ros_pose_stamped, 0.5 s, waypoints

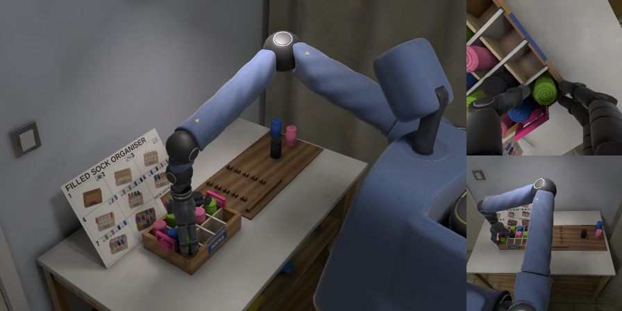R 611 231 874, -3 -2 -100, -87 49 1, 53, tips 0 -38 176, 15 37 178, -15 37 178. Base. Camera -331 873 1960, 62 -55 -56, -66 -75 0
pose: {position: {x: 0.6107, y: 0.2308, z: 0.8738}, orientation: {x: 0.504, y: -0.864, z: 0.003, w: 0.019}}
gripper: {position: 0.0530}
thumb: {thumb_x: 0.0000, thumb_y: -0.0385, thumb_z: 0.1764}
index: {index_x: 0.0152, index_y: 0.0370, index_z: 0.1780}
middle: {middle_x: -0.0152, middle_y: 0.0371, middle_z: 0.1782}
base: {forward: 0.0000, left: 0.0000, turn_left: 0.000}

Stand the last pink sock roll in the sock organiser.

pose: {position: {x: 0.6111, y: 0.2310, z: 0.8859}, orientation: {x: 0.504, y: -0.864, z: 0.004, w: 0.017}}
gripper: {position: 0.0550}
thumb: {thumb_x: 0.0000, thumb_y: -0.0394, thumb_z: 0.1764}
index: {index_x: 0.0152, index_y: 0.0381, index_z: 0.1779}
middle: {middle_x: -0.0152, middle_y: 0.0384, middle_z: 0.1781}
base: {forward: 0.0000, left: 0.0000, turn_left: 0.001}
